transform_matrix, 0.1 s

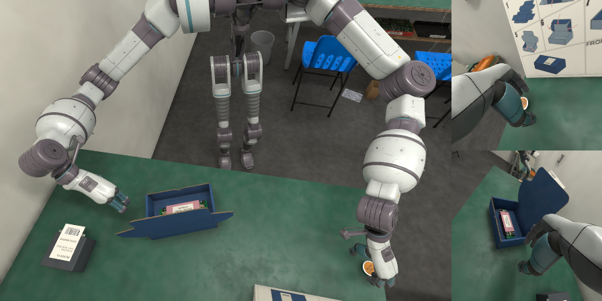R 585 -541 167, 0 0 -100, 63 77 0, 49, tips 22 23 153, 30 93 154, 6 93 154. L 905 251 62, 1 0 -100, -94 -34 -1, 63, tips 21 -16 154, 30 -100 155, 6 -100 155. Base. Camera 897 -195 930, -50 6 -86, 15 99 -2
right matrix: -0.774 0.633 0.000 0.585 0.633 0.774 0.000 -0.541 0.000 0.000 -1.000 0.167; gripper: 0.049; thumb: 0.022 0.023 0.153; index: 0.030 0.093 0.154; middle: 0.006 0.093 0.154
left matrix: 0.338 -0.941 0.006 0.905 -0.941 -0.338 0.001 0.251 0.002 -0.006 -1.000 0.062; gripper: 0.063; thumb: 0.021 -0.016 0.154; index: 0.030 -0.100 0.155; middle: 0.006 -0.100 0.155
base: 0.000 0.000 0.000

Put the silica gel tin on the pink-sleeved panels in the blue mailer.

left matrix: 0.473 -0.881 0.003 0.907 -0.881 -0.473 0.013 0.257 -0.010 -0.009 -1.000 0.063; gripper: 0.072; thumb: 0.021 -0.011 0.154; index: 0.030 -0.104 0.155; middle: 0.006 -0.104 0.155
